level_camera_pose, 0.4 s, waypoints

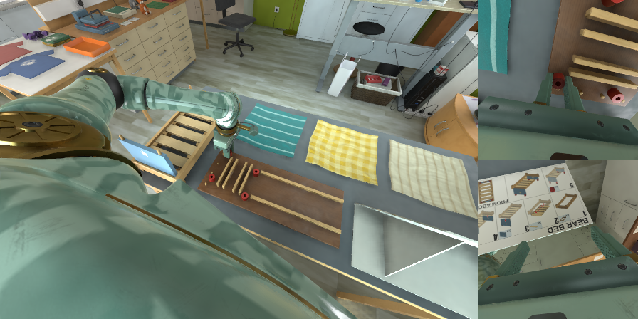R 605 159 20, 10 94 -32, 93 -20 -31, 110. L -39 513 377, -1 100 0, -40 0 -92, 20. Base. Head 37 56. Camera 544, 0 83 56, 100 0 0
R651540255510594468593480469110 L490628344499600500460500408020 B500500500 E500500

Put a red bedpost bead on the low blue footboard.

L488609348499600500461500408000
